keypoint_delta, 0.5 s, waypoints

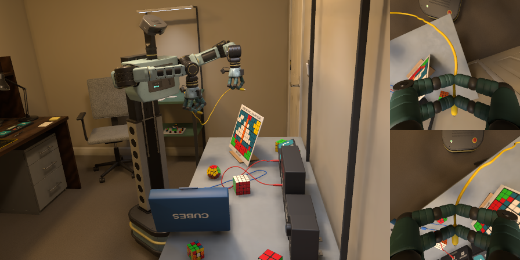R -35 439 1545, 1 100 -1, 73 0 68, 0, tips 19 -5 109, 19 7 109, -19 7 109, -19 -7 109. L 205 403 1821, 1 100 -1, 53 0 85, 0, tips 19 5 109, 19 -7 109, -19 -8 108, -19 6 108. Base. Camera 701, -2 32 95, 100 8 0

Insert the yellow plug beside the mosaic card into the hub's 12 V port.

R450421475498500502497500503t500509493i500486489m500486488r500514488 L424457409502500500495500506t500491492i500514489m500512490r500488490 B500500500
